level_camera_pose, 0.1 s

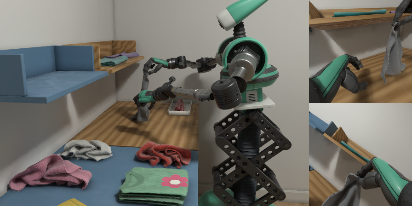R -50 218 1636, -73 67 -14, -66 -74 -12, 0, tips 16 39 124, 24 48 125, 6 47 124, -10 43 56, -22 42 51. L -53 363 1463, -17 78 60, 91 36 -22, 45, tips 15 -17 124, 23 -77 126, 6 -77 125, -9 -40 66, -22 -39 60. Base. Camera 511, 0 23 97, 100 0 0
R487554659427567486434426488000t500500500i500500500m500500500r500500500l500500500 L487591616483578560591536478045t500500500i500500500m500500500r500500500l500500500 B500500500

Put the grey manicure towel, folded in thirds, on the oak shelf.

Rt504535482i494482491m498485490l501499501 L489594619482575563595531491046
